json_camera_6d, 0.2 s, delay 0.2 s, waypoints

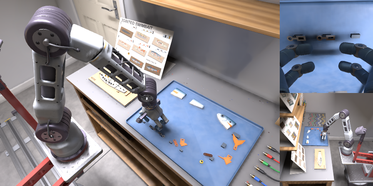R 73 142 914, 18 60 78, -71 -46 53, 41, tips 18 -29 131, 18 29 131, -18 29 131, -18 -29 131. Base. Camera 806, -9 -69 -72
{"arm": {"position": [0.073, 0.142, 0.914], "rotation": [-0.678, 0.649, -0.346, -0.713, -0.464, 0.526], "gripper": 0.041, "thumb": [0.018, -0.029, 0.131], "index": [0.018, 0.029, 0.131], "middle": [-0.018, 0.029, 0.131], "ring": [-0.018, -0.029, 0.131]}, "base": [0.000, 0.000, 0.000]}

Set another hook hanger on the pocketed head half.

{"arm": {"position": [0.074, 0.147, 0.919], "rotation": [-0.682, 0.647, -0.340, -0.707, -0.462, 0.536], "gripper": 0.042, "thumb": [0.018, -0.029, 0.131], "index": [0.018, 0.029, 0.130], "middle": [-0.018, 0.029, 0.131], "ring": [-0.018, -0.029, 0.130]}, "base": [0.000, 0.000, 0.000]}
